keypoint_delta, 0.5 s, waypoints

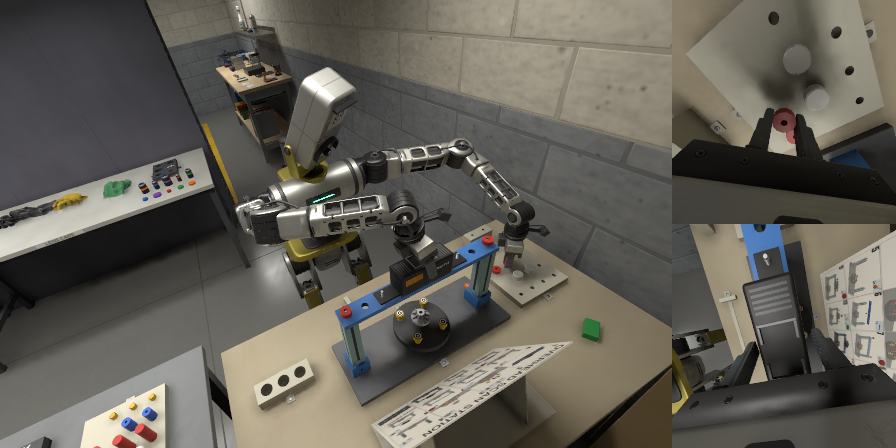R 126 599 559, 23 97 11, 43 0 -90, 74. L 472 864 772, 0 100 0, -34 0 -94, 29. Base. Camera 1685, -10 61 78, 99 16 0

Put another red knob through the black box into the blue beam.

R475403510495502497504498502 L470417483505501512496501487 B500500500
